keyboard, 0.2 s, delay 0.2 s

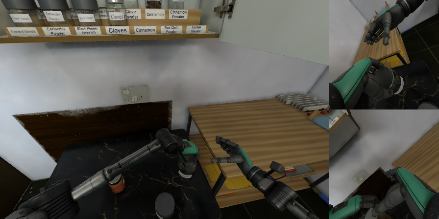R 220 451 332, -87 19 45, 46 -1 89, 96, tips 15 -14 122, 21 108 123, 4 108 125, -13 109 121, -28 105 101. L 103 519 312, 0 100 0, -86 0 -51, 65, tips 16 -10 125, 22 -90 126, 4 -90 125, -12 -83 122, -28 -84 109. Base. Head 0 36. Camera 1468, 0 59 81, 100 0 0

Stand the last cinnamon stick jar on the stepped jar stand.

R> a29 f14 s6 q1 l1 L> a14 r15 w8 q14 x15
